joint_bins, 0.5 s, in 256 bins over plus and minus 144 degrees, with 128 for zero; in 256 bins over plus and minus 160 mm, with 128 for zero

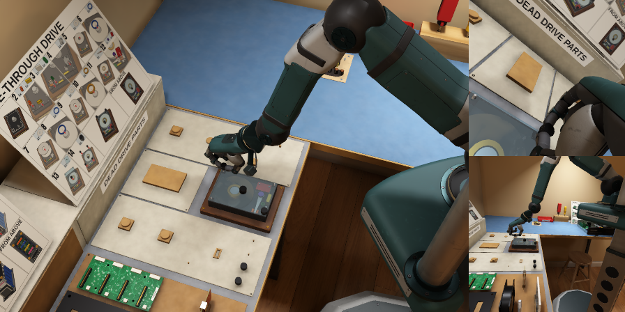R joints -42 54 111 -24 0, 451 377 51, 2 2 -100, 74 67 3, 3, tips 18 33 106, 18 58 108, 6 45 63. Torso joints 740. Base. Camera -340 606 1145, 59 -19 -79, -31 -95 0

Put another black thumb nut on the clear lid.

128 129 128 127 128 14 128 122 130 127 136 131 128 128 128 128 128 128 128
